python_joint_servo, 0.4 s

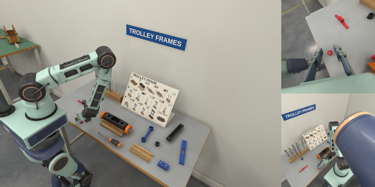R joints 34 67 1 136 -82 -41 -35, 283 60 60, 18 67 -72, 97 -26 0, 46. Torso joints 435. Base. Camera -261 -759 974, 69 41 -60, 55 -83 6
arm.servo_j([0.587, 1.177, 0.020, 2.370, -1.429, -0.711, -0.606])
arm.gripper.move(0.046)
torso.move(0.435)
base.move(0.000, 0.000, 0.000)

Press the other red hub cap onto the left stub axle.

arm.servo_j([0.587, 1.269, 0.019, 2.303, -1.403, -0.715, -0.643])
